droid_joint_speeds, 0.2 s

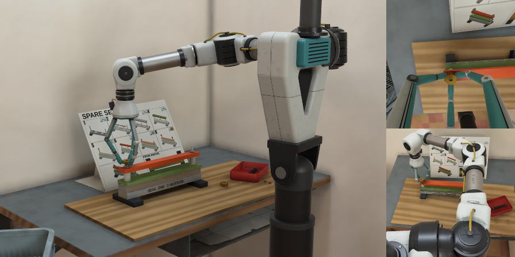R joints 87 13 -98 65 -90 80 3, 598 32 153, 0 0 -100, -67 -75 0, 24, tips 0 -18 198, 16 10 198, -16 10 199. Torso joints 465. Base. Camera -739 1330 674, 62 -76 -22, -77 -63 0

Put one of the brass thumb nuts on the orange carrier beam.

[-0.01, 0.01, 0.01, 0.00, -0.01, 0.01, 1.93, 0.95, 0.000, 0.000, 0.000, -0.015, -0.002, -0.003, 0.012, -0.008, -0.011, 0.000, 0.000, 0.000, 0.00]
